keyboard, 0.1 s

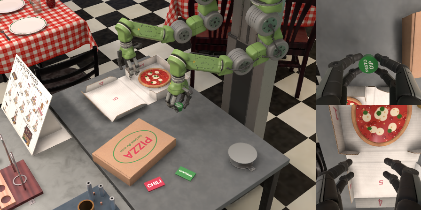R -188 1146 1696, 0 100 0, 60 0 -80, 75, tips 18 -45 147, 18 45 147, -18 45 147, -18 -45 147. L 59 1146 1389, 0 100 -1, -81 0 -59, 27, tips 19 21 146, 18 -21 146, -18 -20 146, -18 21 146. Base. Camera 1241, -2 63 77, 100 3 0

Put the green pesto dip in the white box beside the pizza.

L> a9 w28 x14
